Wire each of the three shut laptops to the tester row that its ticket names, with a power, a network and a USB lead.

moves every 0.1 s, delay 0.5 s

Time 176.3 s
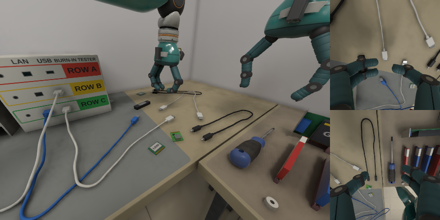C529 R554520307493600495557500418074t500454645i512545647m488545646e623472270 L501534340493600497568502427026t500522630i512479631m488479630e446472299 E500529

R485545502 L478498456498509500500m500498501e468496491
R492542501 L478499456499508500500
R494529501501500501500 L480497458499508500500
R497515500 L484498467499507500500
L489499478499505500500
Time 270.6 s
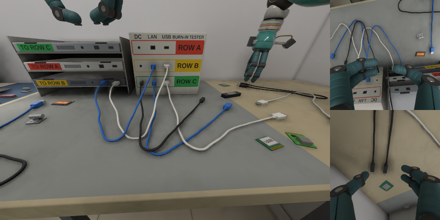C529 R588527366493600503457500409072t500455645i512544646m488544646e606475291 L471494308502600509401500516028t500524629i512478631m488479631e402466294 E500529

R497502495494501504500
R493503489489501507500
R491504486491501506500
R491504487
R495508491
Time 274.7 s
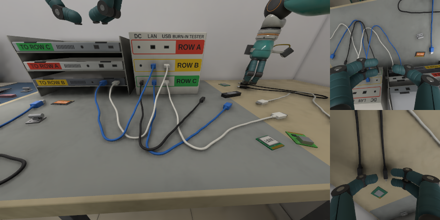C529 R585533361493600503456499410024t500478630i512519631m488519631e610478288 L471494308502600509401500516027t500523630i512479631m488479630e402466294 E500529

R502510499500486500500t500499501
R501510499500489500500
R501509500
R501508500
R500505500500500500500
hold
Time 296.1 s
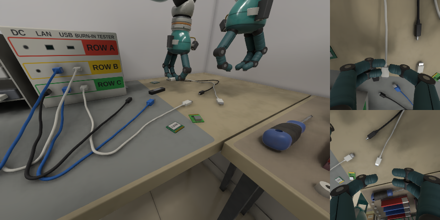C529 R548516328503600493598498522028t500477630i512522631m488522631e608470290 L512528350493600498552502414008t500515629i512493630m488487630e459468304 E500529

hold
hold
R501508500500501500500
R501516499
R501518499
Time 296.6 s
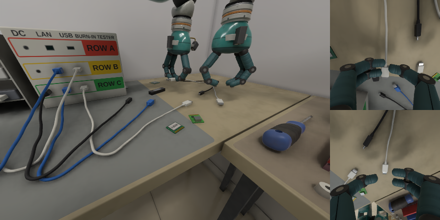C529 R544527329501600492600498495028t500477630i512522631m488522631e605476291 L512528350493600498552502414008t500515629i512493630m488487630e459468304 E500529

R501515499
R501514499
R500513500
R499511500
R500509500
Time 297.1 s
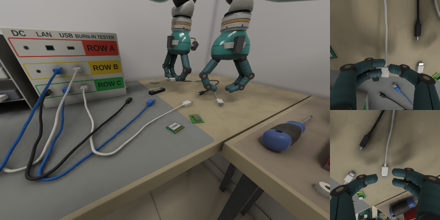C529 R544532328501600492600498494028t500477630i512522631m488522631e605477291 L512528350493600498552502414008t500515629i512493630m488487630e459468304 E500529

R500507500
R500505500
hold
hold
R500499500
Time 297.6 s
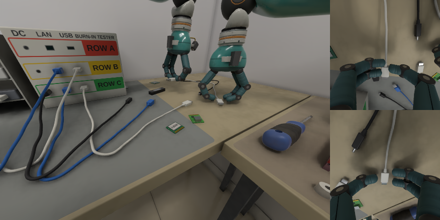C529 R544538328501600492600498494028t500477630i512522631m488522631e605481290 L512528350493600498552502414008t500515629i512493630m488487630e459468304 E500529

R500497500
R500496502
R500498503
hold
R500502501
R500503500
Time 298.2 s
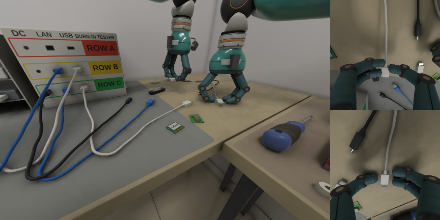C529 R544539328501600492600498494028t500477630i512522630m488522631e605482290 L512528350493600498552502414008t500515629i512493630m488487630e459468304 E500529

R500504500
R500503500
hold
hold
Rt500506500i500495500m500495500
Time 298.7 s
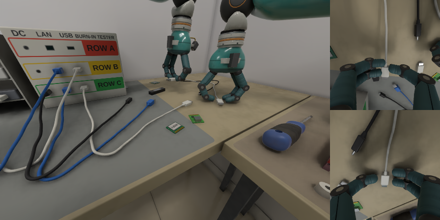C529 R544539329501600492600498494028t500477630i512522631m488522631e605482290 L512528350493600498552502414008t500515629i512493630m488487630e459468304 E500529

hold
Rm500495500
Rt500503500i500496501m500495500
Ri500496501m500495500
Rt500502500i500496501m500495500
Rt500503500i500496501m500495500
Rt500498501i500496501m500501500
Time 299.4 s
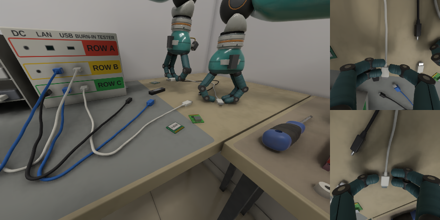C529 R544540329501600493600498494021t500481629i512519630m488519631e605482290 L512528350493600498552502414008t500515629i512493630m488487630e459468304 E500529

Rt500498500i500496500m500501499
Rt500499500i500501500m500498499
Rt500505498i500498499m500494498
Rt500509496i500495497m500491496
Rt500512494i500492496m500490495
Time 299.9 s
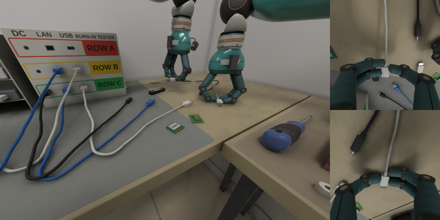C529 R544540329501600493600498494012t500484629i512513630m488513631e605482290 L512528350493600498552502414008t500515629i512493630m488487630e459468304 E500529

Rm500490495
hold
Rt500511494m500489495
Ri500493497
hold
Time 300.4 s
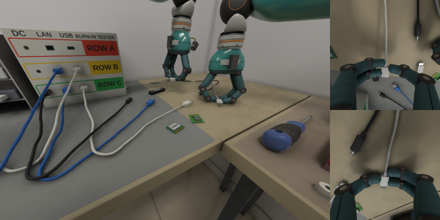C529 R544540329501600493600498494011t500484629i512511630m488513631e605482290 L512528350493600498552502414008t500515629i512493630m488487630e459468304 E500529

hold
R501495500
R501488500 L500499500
R502481503e501487502 L501496501500501500500
R504478505500499500500 L501492501
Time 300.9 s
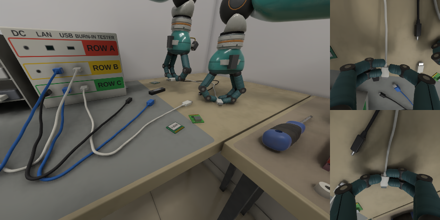C529 R544540329501600493600499494010t500485629i512510629m488513631e605482290 L512528350493600498552502414008t500515629i512493630m488487630e459468304 E500529

R508472512500497500500t500512493i500493496m500488494 L503483502500502500500
R512467518500495500500 L504474504500503500500
R515464521500495500500 L506469505500503500500
R516464521500495500500 L506468504500503500500
R515462520500493500500e496478503 L505467503500505500500
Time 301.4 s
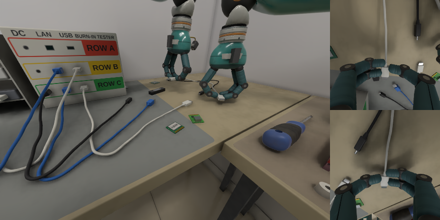C529 R544535330501600493600498494009t500485629i512509629m488513631e605479291 L512527351493600498551502414008t500515629i512493630m488487630e459468304 E500529

R515461518500490499500e496470502 L505465502500507500500
R515460515500486499500e496466501 L505464499500510501500
R515459513500483500500e496465499 L505463496500513501500e508477492
R514458511500481500500e495464497 L505462495500515500500
R513458511501480500500e494466497 L504461495500516500500
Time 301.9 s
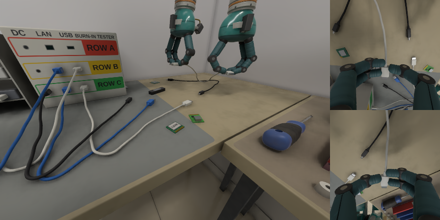C529 R551518338501600493600499501009t500485629i512509629m488513631e604470292 L515514352493600498547502412008t500515629i512493630m488487630e464461303 E500529

R511465507500479500500e495474497 L503468493500516500500
R509472503500478500500 L500475492500516500500
R502481497501474500500 L495482491500518500500
R497493490500471500500 L491494489499519500500
R494498486500469500500e506489492 L489498488499520500500
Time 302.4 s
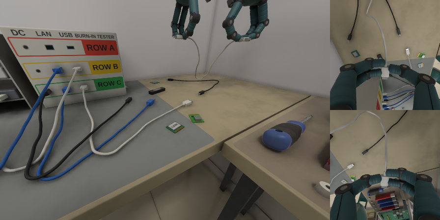C529 R559496346504600493596498528009t500485629i512509629m488513631e602453292 L517494351492600500528502404008t500515629i512493630m488487630e470449299 E500529

R493499486500468500500e507489492 L488499487499520500500
R493498485499468500500e507495493 L488499487500520500500
R493498485499468500500 L488498488500520500500e474496503
R493499485500469500500e504497497 L488500488499520500500e475492500
R493499485500469500500e507502496 L488500487499520500500e478494500
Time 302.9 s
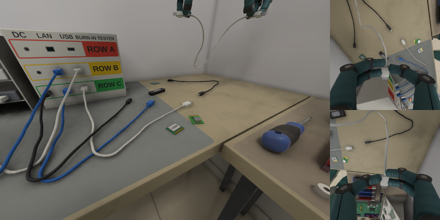C529 R562484346506600496574498567009t500485629i512509629m488513631e602446291 L516483347493600502496502400008t500515629i512493630m488487630e464444299 E500529

R493500485499468500500e507504496 L488500487499520500500e479499501
R493498486499468501500 L488498487500520500500e479498500
R492500486499468501500 L488500487500520500500
R490500486500469501500 L487500488499520500500
R485501487500469500500 L485500488499521500500
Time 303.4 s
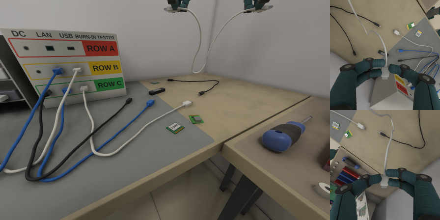C529 R558483338508600500524498597009t500485629i512509629m488513631e605442287 L509482340494600505460502409008t500515629i512493630m488487630e450442301 E500529

R480501489500468500500 L483501488500521500500
R477501490499468500500 L482502487500521500500
R476501490499469500500 L481502488499521500500
R476501490500468500500 L481501488499521500500
R476501490500468501500e491500506 L482501488500521500500
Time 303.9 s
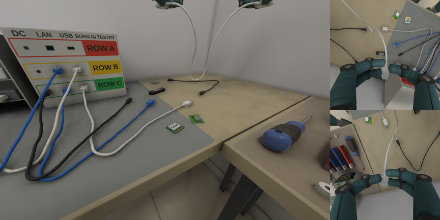C529 R554482331506600504466498594009t500485629i512509629m488513631e609443285 L503482334496600507429502430008t500515629i512493630m488487630e438442301 E500529

R477501490500469501500e490499506 L482502487500521500500
R476501490500469500500 L482502487499521500500
R477502490499469500500 L481502487499521500500e478503493
R477501491500469500500 L482501488500520500500e478500492
R482501492500475501500 L486502490500516500500
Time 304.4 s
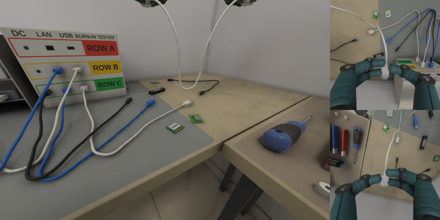C529 R542483325503600507419498559009t500485629i512509629m488513631e605445288 L493483327499600508407502463008t500515629i512493630m488487630e425444300 E500529

R487501494500482501500 L490501493499512500500
R494501497500490500500 L495500497
L498500499500502501500
hold
R500499500 L500500500500500500500
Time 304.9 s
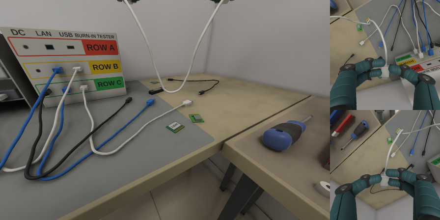C529 R529483320499600507400498505009t500485629i512509629m488513631e598445292 L483483320502600508400502501008t500515629i512493630m488487630e413446296 E500529

hold
hold
hold
hold
hold
